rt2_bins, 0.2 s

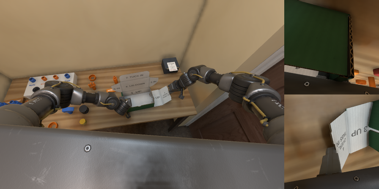R 560 -173 50, 9 31 -95, -29 92 27, 0. L 477 168 27, 56 16 -81, -28 96 0, 9. Base. Head 4 62. Camera 112 2 832, 47 3 -88, 7 -100 0

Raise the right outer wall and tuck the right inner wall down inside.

0 124 142 134 132 129 129 254 128 128 128 128 128 128 255 128 128 128 128 128
